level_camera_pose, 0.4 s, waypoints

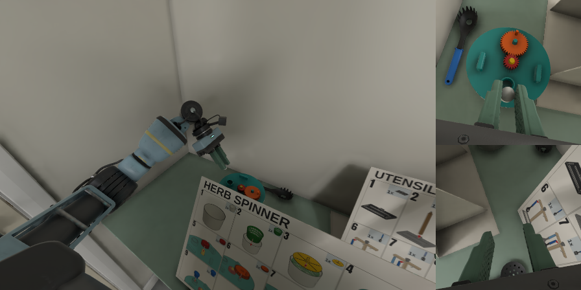R 410 335 93, -47 78 42, 66 -1 75, 37. L 23 355 404, 54 78 -32, -51 -1 -86, 17. Base. Head 21 34. Camera 545, 0 56 83, 100 0 0
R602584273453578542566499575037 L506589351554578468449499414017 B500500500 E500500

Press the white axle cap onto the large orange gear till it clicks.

R603584273 L523592341545577454429499429000
